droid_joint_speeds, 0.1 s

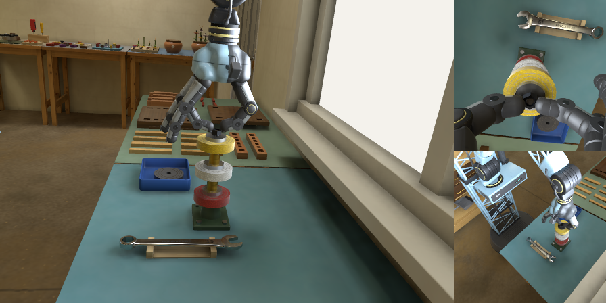R joints -6 25 -8 102 4 54 170, 700 -1 212, 0 0 -100, -99 -11 0, 12, tips 0 -19 157, 30 95 176, 0 17 160, -30 103 173. Torso joints 471. Camera 617 -749 441, 14 93 -34, 99 -12 8

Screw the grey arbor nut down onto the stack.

[0.22, -0.03, 0.29, 0.01, -0.16, 0.00, -1.33, 0.91, 0.000, 0.000, 0.000, 0.000, 0.000, 0.000, 0.000, 0.011, -0.005, 0.000, 0.000, 0.000, 0.000]
